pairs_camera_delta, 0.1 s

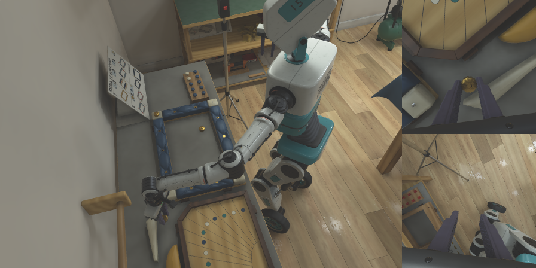R 380 -461 1727, 10 64 76, 92 24 -32, 44. L -157 354 1277, 9 63 77, -33 75 -58, 31. Base. Camera 1242, -10 -64 -76

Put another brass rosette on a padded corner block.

R: position x=+0 y=+0 z=+0 | L: position x=-1 y=-35 z=-6 rotation rx=+0.6 ry=+3.8 rz=+4.6 grip=-10 | base forward=+0 left=+0 turn_left=+0.0
